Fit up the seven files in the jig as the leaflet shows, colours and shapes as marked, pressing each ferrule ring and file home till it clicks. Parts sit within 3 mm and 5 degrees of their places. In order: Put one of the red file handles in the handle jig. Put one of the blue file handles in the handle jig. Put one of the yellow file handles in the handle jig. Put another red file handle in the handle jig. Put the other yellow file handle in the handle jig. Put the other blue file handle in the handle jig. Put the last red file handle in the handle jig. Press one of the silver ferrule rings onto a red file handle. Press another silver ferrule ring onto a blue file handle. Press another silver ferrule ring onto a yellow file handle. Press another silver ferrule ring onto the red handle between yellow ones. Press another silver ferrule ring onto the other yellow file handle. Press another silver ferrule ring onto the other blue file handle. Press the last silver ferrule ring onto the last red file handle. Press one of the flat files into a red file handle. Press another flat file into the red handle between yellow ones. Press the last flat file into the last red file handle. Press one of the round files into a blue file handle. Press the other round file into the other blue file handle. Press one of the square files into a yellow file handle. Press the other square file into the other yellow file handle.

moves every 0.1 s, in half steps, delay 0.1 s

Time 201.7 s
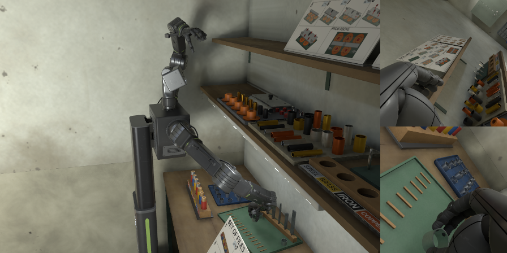C519 R575739593506599515458489590020t512520605i521552606m505554605r492533549l482533544e535655536 L508532631542580457462559571080t513510603i518411604m503410605r489410602l476412586e482561723

R394470584508464502500
R394470586506464502500e506496504
R394468586504466500500e512498510
R396468586502466498500r499501499l500501499e518500514
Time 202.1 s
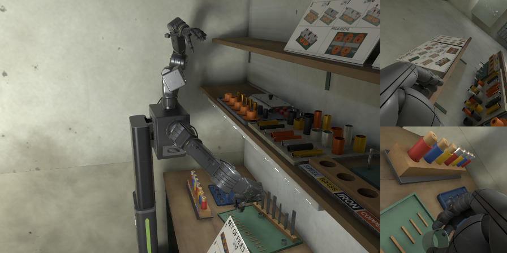C519 R559735605502598519443485581020t512520605i521552606m505554605r492534548l482534544e534654535 L508532631542580457462559571080t513510603i518411604m503410605r489410602l476412586e482561723

R396466586500466496500
R396466588498466494500
R396464586496468494500
R396464588496470492500
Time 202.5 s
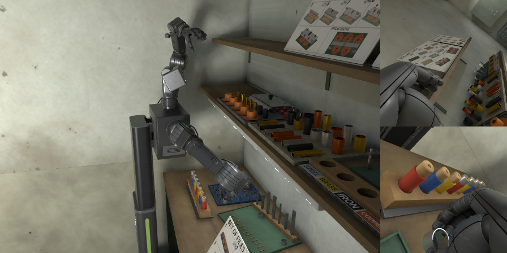C519 R540729621500598519426487566020t512520605i521552606m505554605r491535547l482535543e537654538 L508532631542580457462559571080t513510603i518411604m503410605r489410602l476412586e482561723

R396464586494470490500
R398464586494470488500
R398466584494470488500e556530592
R404474580494472490500
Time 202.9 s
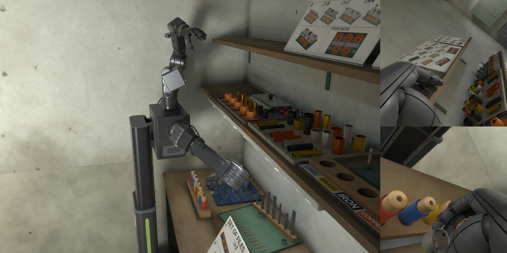C519 R524724635503599515415495553020t512520605i521552606m505554605r491535547l482535543e544658547 L508532631542580457462559571080t513510603i518411604m503410605r489410602l476412586e482561723

R414484570496474492500
R436494552496482494500
R462498530
R484500512500496498500
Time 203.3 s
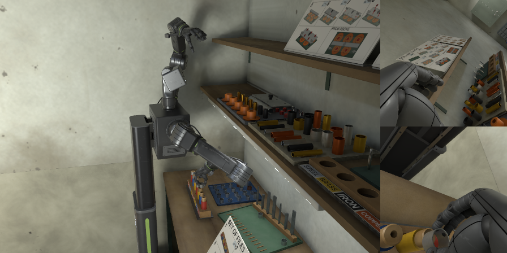C519 R511721646506599513409500541020t512520605i521552606m505554605r491535547l482535543e552664563 L508532632542580457462559571080t513510603i518411604m503410605r489410602l476412586e482561723

R494500502
hold
hold
R496506500498500502500
